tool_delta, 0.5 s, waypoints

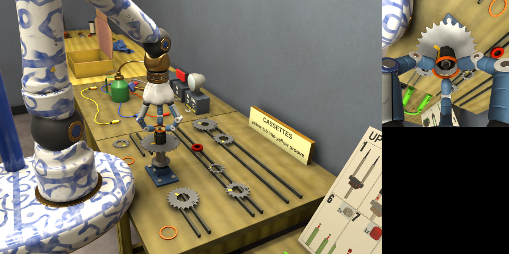R -85 437 823, 0 100 -1, 83 1 55, 37, tips 0 -25 132, 23 15 133, -23 15 133. Base. Camera 603, 1 46 89, 100 -2 0

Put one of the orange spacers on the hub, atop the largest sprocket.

R502500509499501500485t500502499i494498497m506497497 B500500500
